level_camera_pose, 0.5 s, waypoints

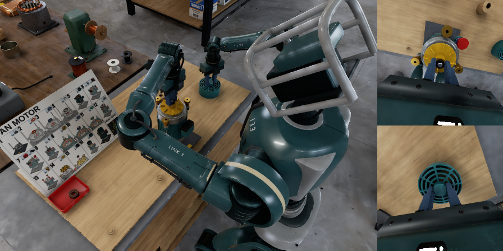R 130 901 1061, 0 100 1, 85 0 53, 31. L -45 719 739, 0 100 1, 59 0 81, 21. Base. Camera 979, 2 76 65, 100 -3 0
R533725515500600501585500553031 L489680435500600501559500581021 B500500500

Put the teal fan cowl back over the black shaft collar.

R533719515500600501585500553000 L489680435500600501559500581055
